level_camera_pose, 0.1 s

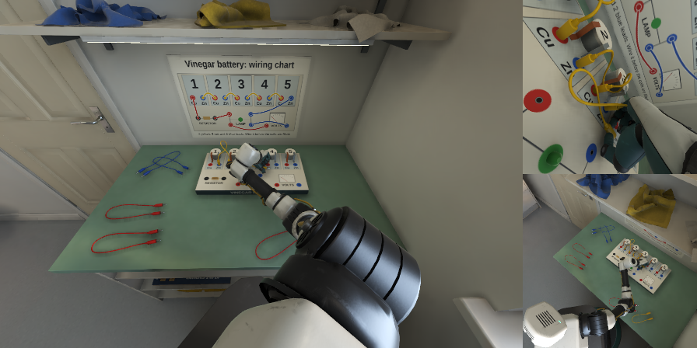R 25 599 617, 45 89 2, -5 0 100, 2, tips 18 34 106, 19 58 107, 6 44 72, -10 40 63, -21 40 57. Base. Head -50 45. Camera 1484, 1 72 70, 100 -1 0
R506650404545589502495500600002t500500500i500500500m500500500r500500500l500500500 B500500500 E500500

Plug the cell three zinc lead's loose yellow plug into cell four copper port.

R506650404546589502495501600000t501507496i502492496m500500497r500500497l501501498
